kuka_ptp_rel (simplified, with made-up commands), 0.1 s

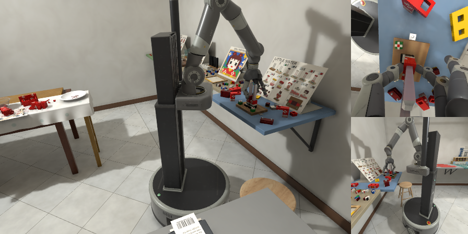R joints -8 13 21 130 -19 44 -15, 407 183 877, 0 0 -100, 79 62 0, 27, tips 0 -27 176, 30 96 176, 0 23 178, -30 100 175. Torso joints 685. Base. Camera 209 -1232 1427, -19 87 -45, 98 18 -7

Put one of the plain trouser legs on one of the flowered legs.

GRIP(12.0)
SET_thumb({thumb_x 0.0, thumb_y -2.1, thumb_z 0.3})
SET_middle({middle_x 0.0, middle_y 3.5, middle_z 1.0})
